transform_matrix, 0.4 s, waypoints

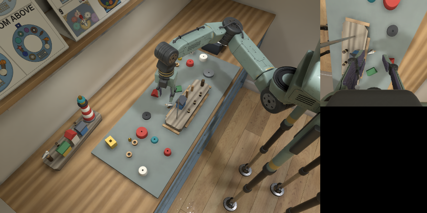R 656 172 141, -1 0 -100, 98 22 -1, 47. Base. Camera 320 730 977, 32 -48 -82, -84 -54 -1
matrix: -0.217 0.976 -0.007 0.656 0.976 0.217 -0.002 0.172 -0.001 -0.008 -1.000 0.141; gripper: 0.047
base: 0.000 0.000 0.000

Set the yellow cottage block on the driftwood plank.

matrix: -0.618 0.786 -0.002 0.735 0.786 0.618 0.002 0.266 0.003 0.000 -1.000 0.128
